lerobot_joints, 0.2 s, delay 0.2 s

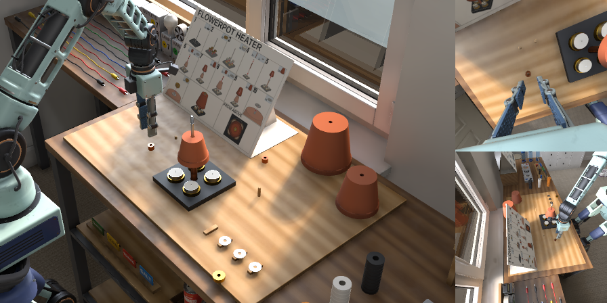R joints -4 45 18 96 -19 42 42, 531 154 103, 0 -1 -100, -18 -98 1, 33. Torso joints 357. Base. Camera -378 -1082 1217, 55 56 -62, 71 -70 0
{"j1.pos": -4.1, "j2.pos": 45.2, "j3.pos": 17.9, "j4.pos": 96.0, "j5.pos": -19.3, "j6.pos": 42.3, "j7.pos": 42.1, "grip.pos": 24, "t1.pos": 356.6, "forward.pos": 0.0, "left.pos": 0.0, "turn_left.pos": 0.0}

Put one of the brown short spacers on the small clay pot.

{"j1.pos": -5.4, "j2.pos": 49.0, "j3.pos": 16.7, "j4.pos": 93.9, "j5.pos": -20.1, "j6.pos": 39.9, "j7.pos": 42.6, "grip.pos": 24, "t1.pos": 356.7, "forward.pos": 0.0, "left.pos": 0.0, "turn_left.pos": 0.0}
